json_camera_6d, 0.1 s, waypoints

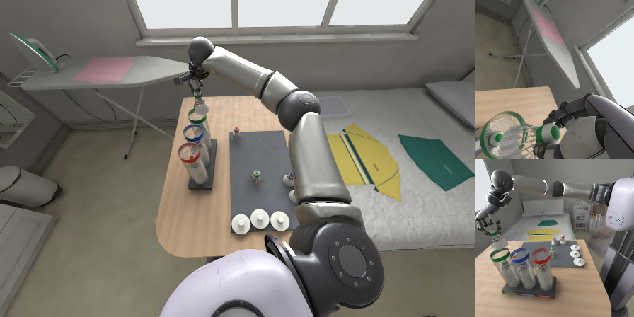R -154 -246 607, 0 54 84, -51 -72 47, 21, tips 13 21 105, 20 54 106, 5 55 105, -9 34 54. Base. Head -21 57. Camera 735, 0 -54 -84
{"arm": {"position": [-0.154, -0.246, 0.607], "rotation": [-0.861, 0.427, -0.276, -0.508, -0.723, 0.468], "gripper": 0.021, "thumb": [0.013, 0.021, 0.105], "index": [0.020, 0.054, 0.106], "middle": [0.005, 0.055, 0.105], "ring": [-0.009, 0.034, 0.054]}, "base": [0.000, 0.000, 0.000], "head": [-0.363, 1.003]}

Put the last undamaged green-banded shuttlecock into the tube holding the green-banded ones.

{"arm": {"position": [-0.175, -0.239, 0.608], "rotation": [-0.858, 0.430, -0.281, -0.514, -0.722, 0.464], "gripper": 0.007, "thumb": [0.012, 0.024, 0.104], "index": [0.019, 0.051, 0.105], "middle": [0.005, 0.054, 0.104], "ring": [-0.009, 0.034, 0.054]}, "base": [0.000, 0.000, 0.001], "head": [-0.355, 1.000]}
